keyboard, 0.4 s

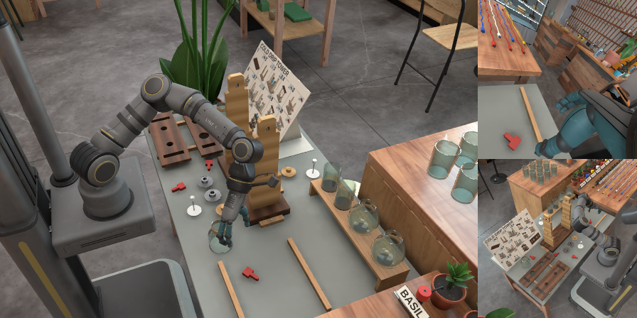R -24 837 641, 14 98 -11, -62 0 -78, 65, tips 12 1 104, 18 78 105, 3 78 106. Base. Camera 1011, -2 67 74, 100 3 0

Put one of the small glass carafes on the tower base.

> a35 f14 w44 i3 q14 j6 x1
